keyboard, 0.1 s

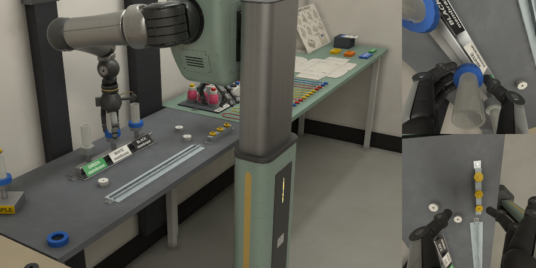R 40 667 1989, 1 100 -1, 84 -2 -55, 66, tips 0 -43 145, 23 103 129, 0 41 146, -23 102 129. L -327 698 1762, -1 100 0, 33 0 -95, 54, tips 0 36 146, 23 -31 147, 0 -36 147, -23 -31 147. Base. Camera 806, 0 38 93, 100 1 0

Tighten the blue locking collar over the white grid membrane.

R> x1 L> a1 e5 x16 thumb 0 -8 -2 index 0 4 0 middle 0 4 -1 ring 0 3 0
